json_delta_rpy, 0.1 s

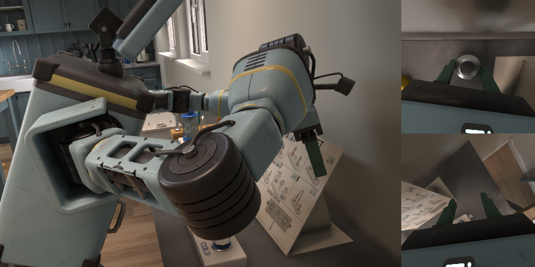R 466 -354 307, 29 -7 -96, -39 -92 -5, 56. L 650 283 61, 17 -4 -99, -23 -97 0, 55. Base. Camera 121 -917 570, 21 93 -29, 97 -24 -7

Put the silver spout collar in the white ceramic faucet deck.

{"left": {"position": {"x": -1.7, "y": -2.7, "z": 27.0}, "rotation": {"roll": 0.0, "pitch": -0.2, "yaw": -0.5}, "grip": 0.41}}
